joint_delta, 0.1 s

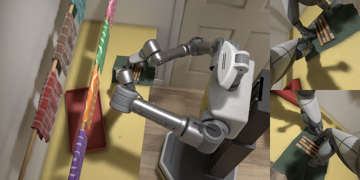R joints 15 37 -27 129 26 -94 38, 525 -241 795, -14 -2 -99, 98 16 -14, 79, tips 11 3 134, 25 99 136, 7 98 136, -11 99 132. L joints 100 13 -127 92 40 -21 68, 595 -132 765, 16 22 -96, -33 93 16, 41, tips 30 -105 101, 29 -157 102, 5 -167 109, -19 -156 105. Torso joints 675. Base. Camera 265 745 2441, 13 -46 -88, -96 -27 0

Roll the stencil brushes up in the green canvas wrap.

R495498496492493511497501t500500500i500500500m500501500r500500500 L504496495499508503498499t500500500i500500500m501502502
